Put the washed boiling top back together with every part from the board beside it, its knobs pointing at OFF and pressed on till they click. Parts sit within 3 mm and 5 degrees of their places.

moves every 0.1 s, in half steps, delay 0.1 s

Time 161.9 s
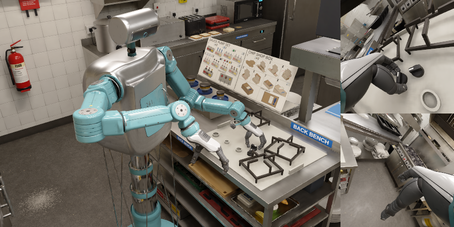C528 R526671475500600500589500454096t515488623i521606624m504606625e434619463 L600745606499600500406500535033t515477625i521429625m504430625e518695657

L498506500t501495499i500501500m500500499
Lt501490497i500502499m500500499
Lt502485495i500506497m500502498
L500506500m500503499
Lt501486497i499509498m500506499
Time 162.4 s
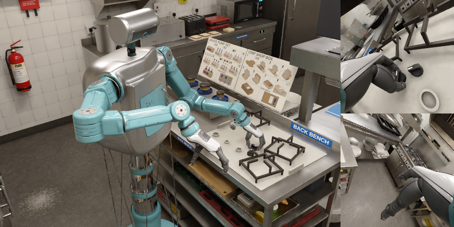C528 R526671475500600500589500454096t515488623i521606624m504606625e434619463 L600746606499600500406500535026t515473624i521431625m504432625e518695657

Lt501487497
L500494502
L499478506
L497456522498494498500
L490440543498488498500
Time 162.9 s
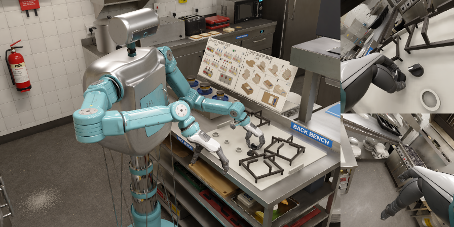C528 R526671475500600500589500454096t515488623i521606624m504606625e434619463 L600744607499600500406500535025t515473624i521432625m504434625e518695657

L485438569500482500500
L481444586500478502500
L475452598500476502500
L472460603502474500500
L468466605502472500500
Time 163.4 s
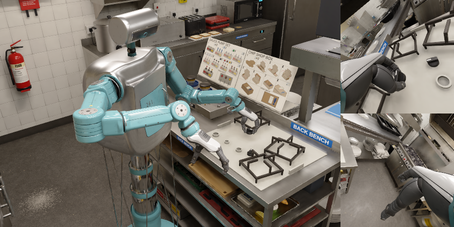C528 R526671475500600500589500454096t515488623i521606624m504606625e434619463 L595729625500600499402500519025t515473624i521432625m504434625e512694670

L466472605502472500500
L464474604500472500500
L462478604500470500500
L460480604502470502500
L458482604502470502500
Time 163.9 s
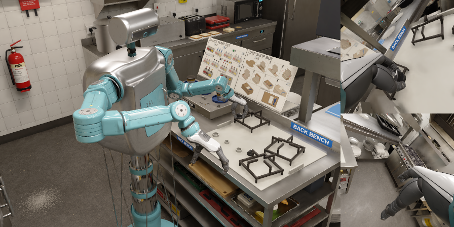C528 R526671475500600500589500454096t515488623i521606624m504606625e434619463 L585721655501600499401501490025t515473624i521432625m504434625e496691686

L454484603502470500500
L450488602500470500500
L449490600500472500500
L447490600502472500500
L445490600502470500500
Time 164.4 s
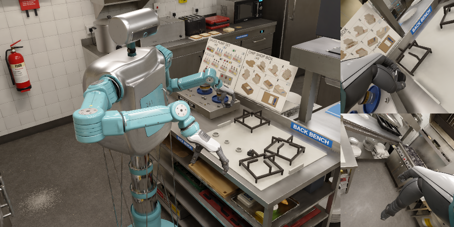C528 R526671475500600500589500454096t515488623i521606624m504606625e434619463 L574717680501600499406500466025t515473624i521432625m504434625e482688690

L443494597502470500500
L439496595502470502500
L437496595500470502500
L435498594500470500500e448486499
L434502592502470500500e450484498
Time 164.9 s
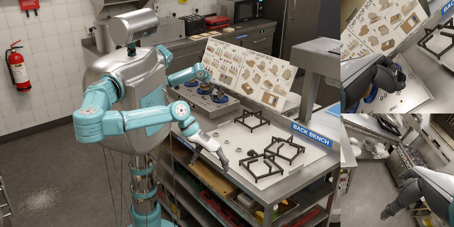C528 R526671475500600500589500454096t515488623i521606624m504606625e434619463 L558716706500600499418500442025t515473624i521432625m504434625e467686691

L430504590502470500500
L428506587500470500500
L428508587500472500500
L426512585502472500500
L427518579502472500500
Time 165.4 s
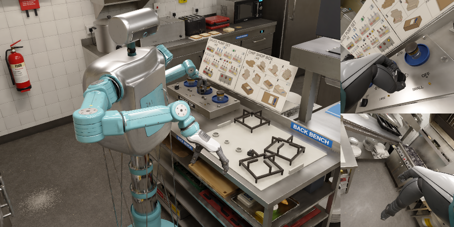C528 R526671475500600500589500454096t515488623i521606624m504606625e434619463 L540717730501600499437500423025t515473624i521432625m504434625e456683689

L432524570502474500500
L449528554500482500500
L465532534500488502500
L484526518
L495512505502498500500
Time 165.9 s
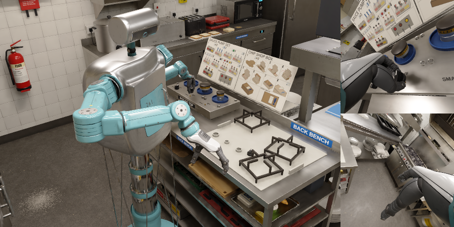C528 R526671475500600500589500454096t515488623i521606624m504606625e434619463 L524723746501600500453500412025t515473624i521432625m504434625e451682686

L500502500
hold
hold
L500504498500498500500
L501510496500496500500
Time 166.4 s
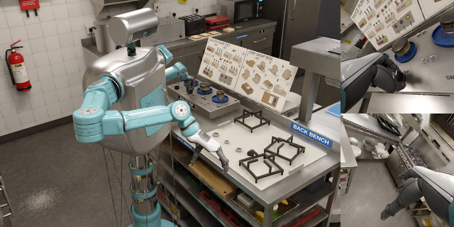C528 R526671475500600500589500454096t515488623i521606624m504606625e434619463 L524725747501600500454501411025t515473624i521432625m504434625e451683685

L500516498
L500520500
L500520500
L500516500
L500512500
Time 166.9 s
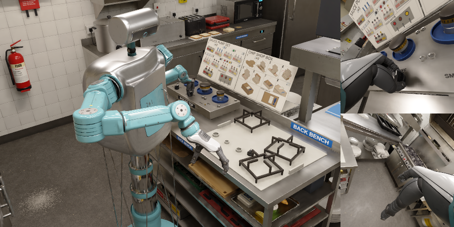C528 R526671475500600500589500454096t515488623i521606624m504606625e434619463 L524729746501600501455501411025t515473624i521432625m504434625e452684684

L500508500t500491498i500507498m500504498
Lt500497500i500502500m500501500
L500502500t500501500i500499500m500499500
Lt500501500i500499500m500499500
Lt500502500i500498500m500498500
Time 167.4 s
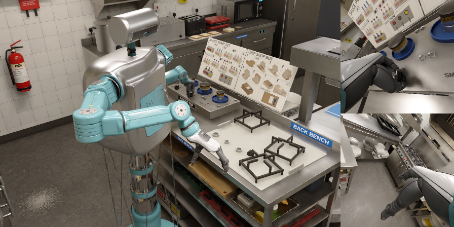C528 R526671475500600500589500454096t515488623i521606624m504606625e434619463 L524730746501600500455501411028t515474624i521430625m504432625e452685683

Lt500503500i500498500m500498500
Lt500506500i500495500m500493500
Lt500508500m500492500
Lt500508500m500493500
L500500500t501507501m501495500
